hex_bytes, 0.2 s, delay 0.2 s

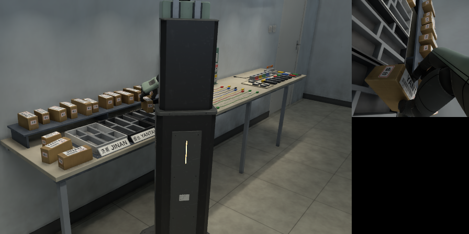R -173 586 1964, -21 84 50, -92 1 -40, 24, tips 20 25 148, 20 85 150, 8 53 76, -14 51 68. Base. Camera 666, 1 34 94, 100 -3 0

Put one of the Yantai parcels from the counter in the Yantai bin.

7BCA0E862701816665EBC800800800800800800800800800800800800800800800
